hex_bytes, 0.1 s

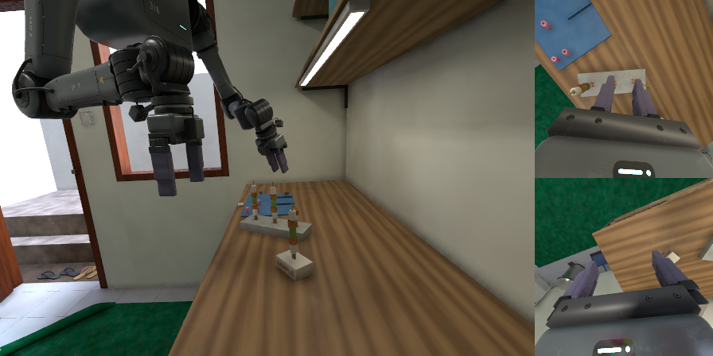R -163 96 447, 0 100 0, 20 0 98, 94. L 36 152 850, 29 91 29, 71 0 -70, 33. Base. Camera 394, -1 21 98, 100 6 0

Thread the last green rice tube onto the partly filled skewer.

8008008008008008000008AA70A8468088187DFA55800800800
